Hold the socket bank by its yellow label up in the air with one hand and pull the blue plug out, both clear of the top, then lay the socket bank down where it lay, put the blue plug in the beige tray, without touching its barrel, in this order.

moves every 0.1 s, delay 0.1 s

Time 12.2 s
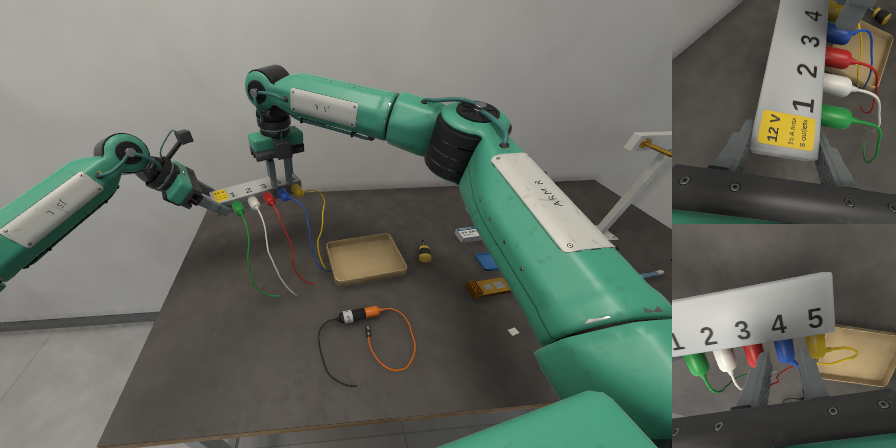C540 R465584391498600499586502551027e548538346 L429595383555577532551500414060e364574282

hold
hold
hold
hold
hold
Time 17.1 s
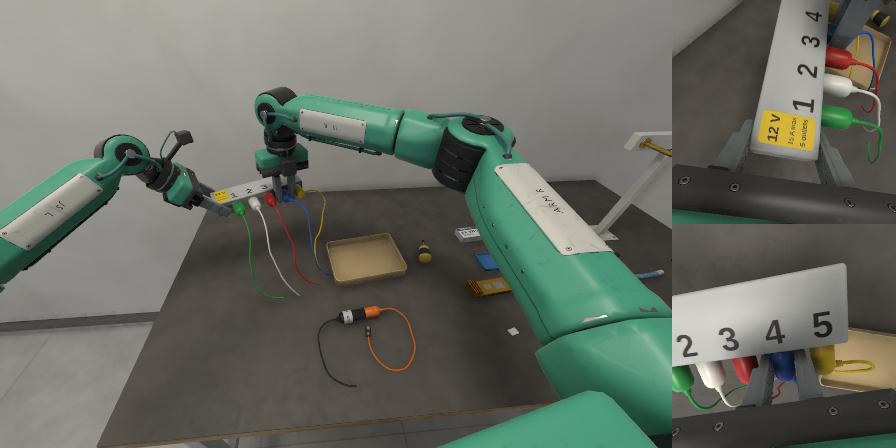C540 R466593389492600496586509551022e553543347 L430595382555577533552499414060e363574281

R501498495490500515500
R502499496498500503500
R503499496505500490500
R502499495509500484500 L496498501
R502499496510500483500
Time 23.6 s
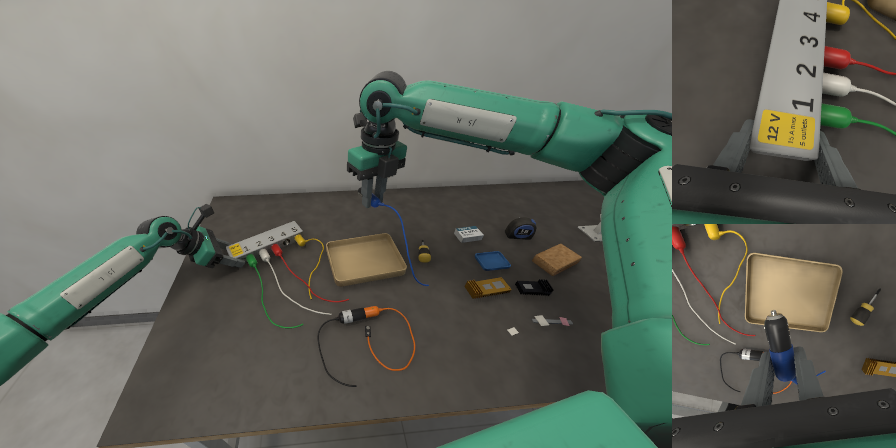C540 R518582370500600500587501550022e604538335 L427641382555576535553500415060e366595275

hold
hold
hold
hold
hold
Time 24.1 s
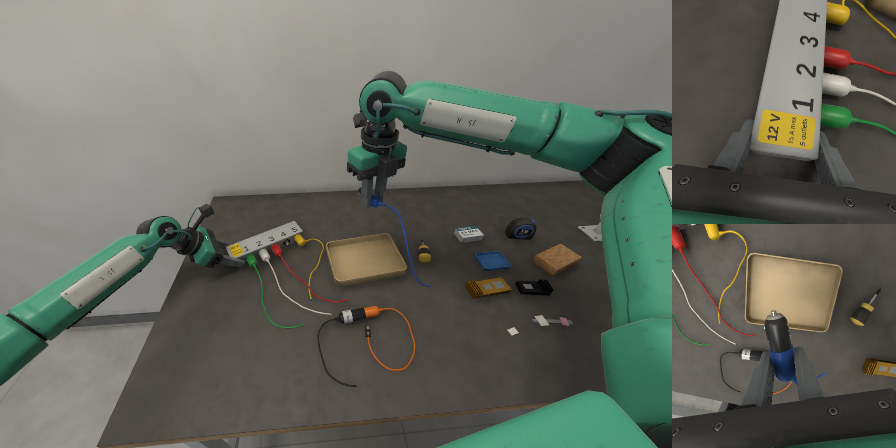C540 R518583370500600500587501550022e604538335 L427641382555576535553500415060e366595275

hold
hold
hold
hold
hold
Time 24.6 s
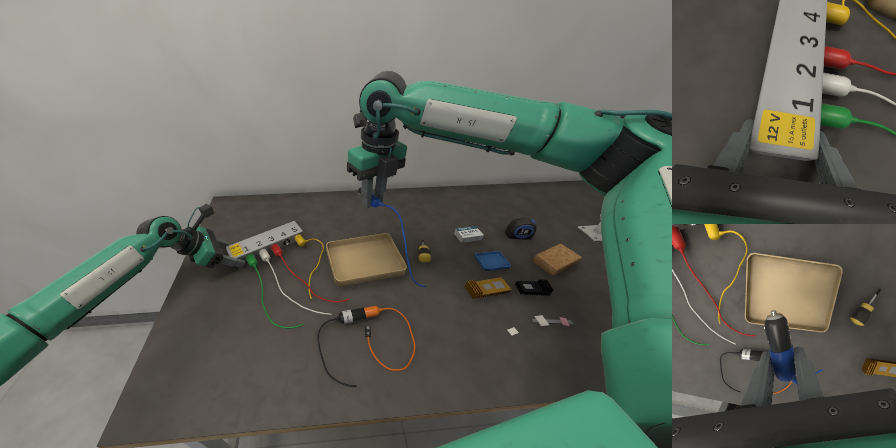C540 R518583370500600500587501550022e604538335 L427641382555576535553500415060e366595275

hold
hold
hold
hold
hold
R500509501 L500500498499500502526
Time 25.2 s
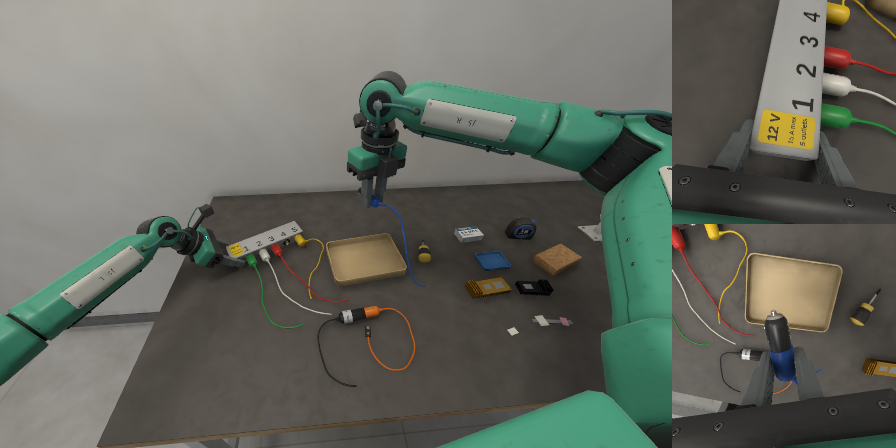C540 R518582370500600500587501550022e604538335 L427641382555576535553500415060e366595275

R501521504
R501533507 L500500499
R501542509
R501547509e497519504 L499494498
R502547509e496519504 L497487497
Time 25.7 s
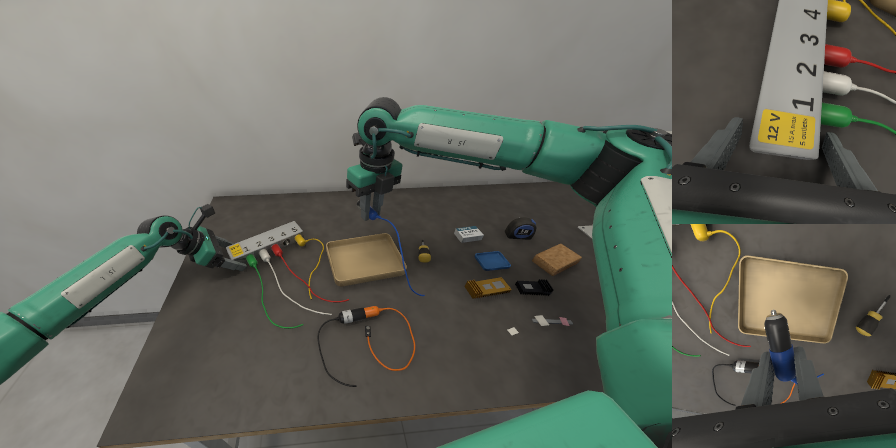C540 R519596374500600499587501550022e604544336 L427641382554577534553500415086e366595276

R501547509e495519504 L494478496
R501548508 L493473494
R501547506501499500500 L491469494
R501546503 L491468494
R501540501 L492470494
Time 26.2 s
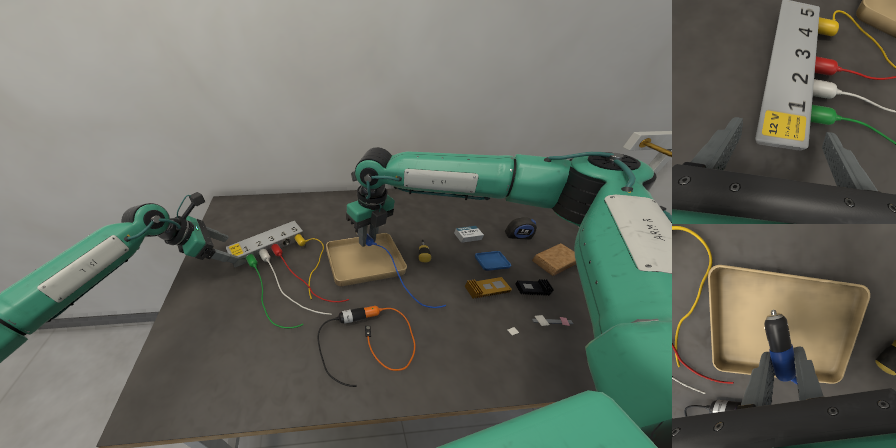C540 R519623379500600499586501550022e602555338 L424630380554577534553500415086e362589274

R500531500 L494473494
R500520499 L495479496
R500512499 L496486497
R500505499 L498493498
R500501499
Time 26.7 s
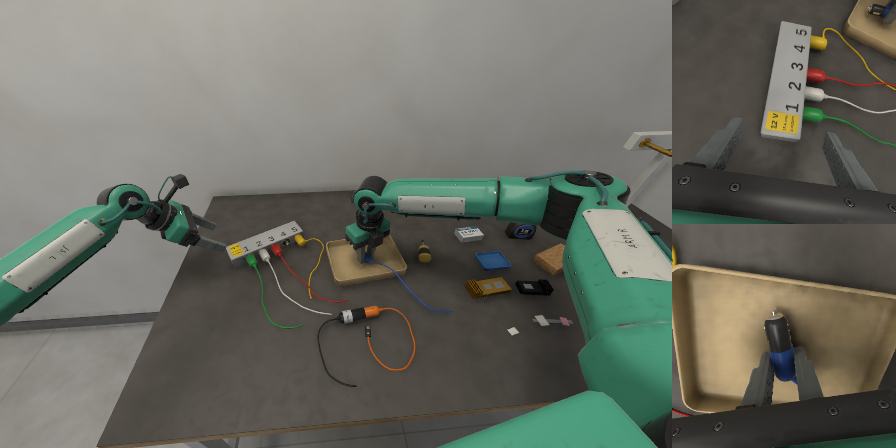C540 R519639379500600500586500551022e601562338 L421617378554577534553500415086e359584273

hold
hold
R500499499500500500530
hold
hold
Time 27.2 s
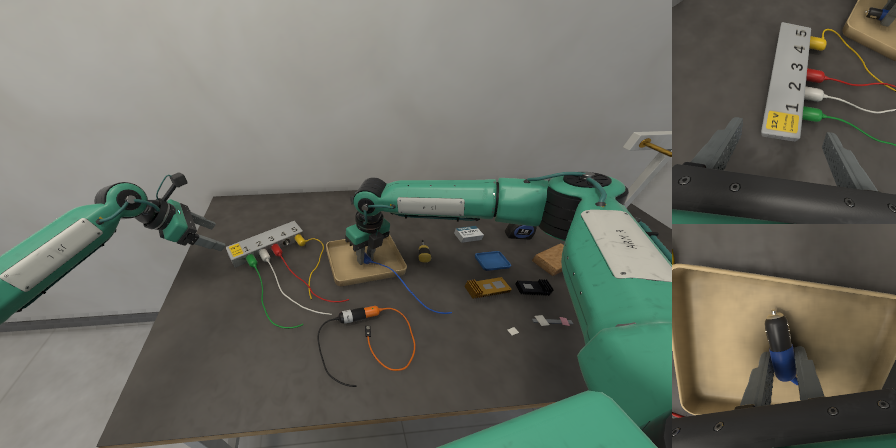C540 R519639379500600500586500551034e601562338 L420617378554577534553500415086e359584273

hold
hold
R501493498
R502485497
R503474495
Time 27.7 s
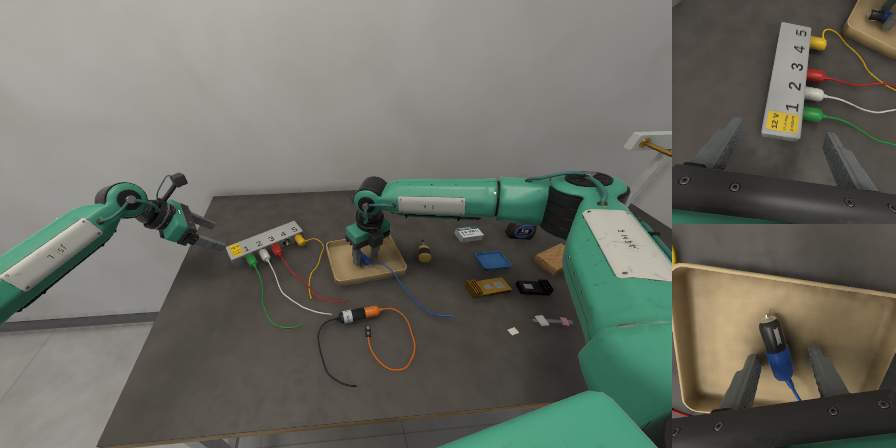C540 R519637379500600500586500551052e601562338 L420617378554577534553500415086e359584273

R504463493
R504458492e507481498
R504458492e505480497 Le502501502
R503465494
R502476495
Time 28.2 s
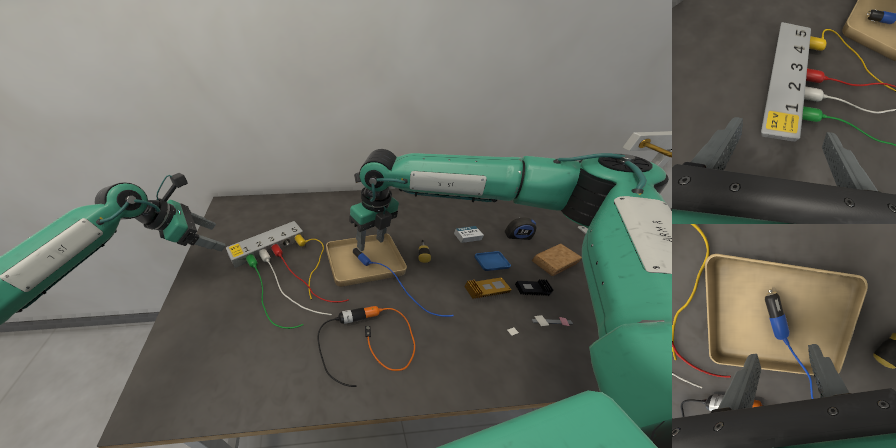C540 R521618376500600500586500551052e605553336 L420617378554577534553500415086e359584273

R501486497
hold
hold
hold
hold
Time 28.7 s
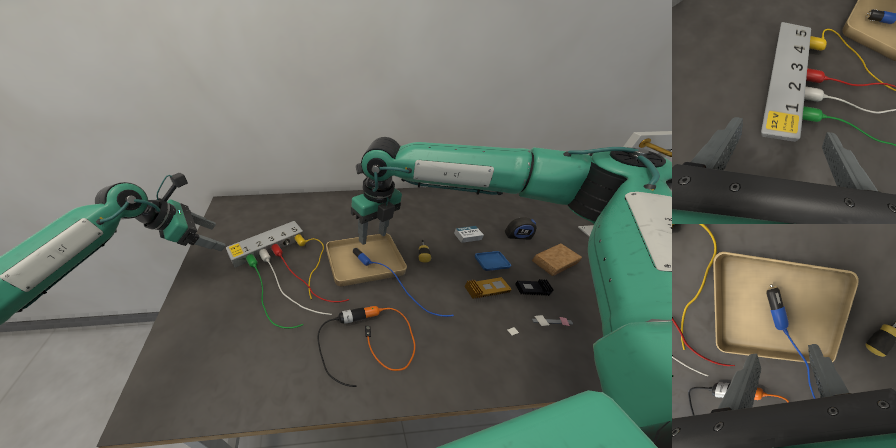C540 R522613375500600500586500551052e606551335 L420617378554577534553500415086e359584273

hold
hold
hold
hold
hold
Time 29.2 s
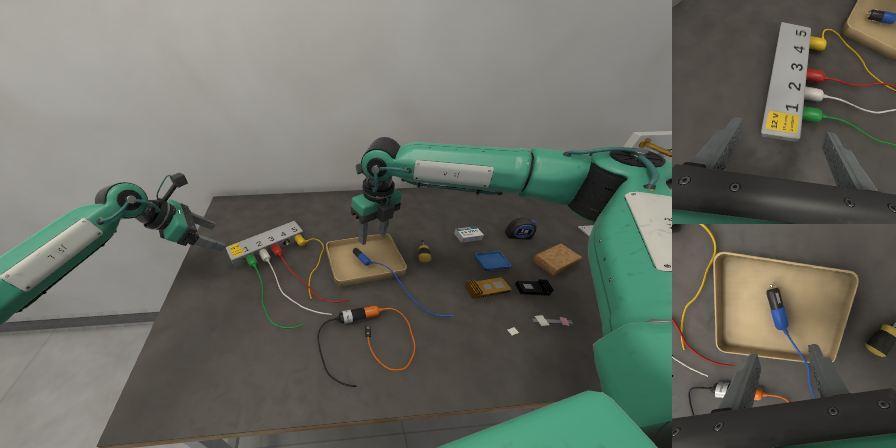C540 R522613375500600500586500551052e606551335 L421617378554577534553500415086e359584273

done
